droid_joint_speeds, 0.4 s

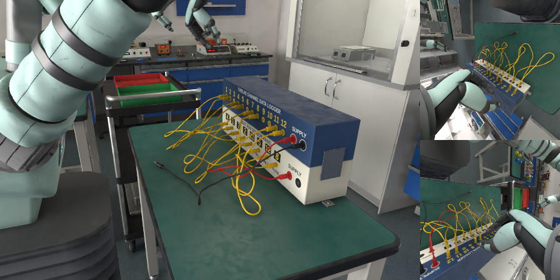R joints 145 61 -90 95 -74 85 97, 471 -53 387, 56 -13 -82, -32 88 -36, 9, tips 13 24 104, 13 54 105, 6 37 62. L joints 152 103 -100 102 -89 99 73, 463 352 403, 65 28 -71, 0 93 37, 9, tips 13 -24 104, 13 -55 105, 5 -37 62. Torso joints 176. Base. Camera 218 -733 458, 31 87 -39, 94 -34 -1

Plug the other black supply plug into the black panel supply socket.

[-0.36, -0.01, 0.23, 0.35, 0.21, -0.40, -0.27, 0.89, 0.000, 0.000, 0.000, 0.000, 0.000, 0.000, 0.000, 0.000, 0.000, 0.00, 0.00, 0.00, 0.00, 0.00, 0.00, 0.00, 0.89, 0.000, 0.000, 0.000, 0.000, 0.000, 0.000, 0.000, 0.000, 0.000, 0.000, 0.000, 0.000, 0.000]
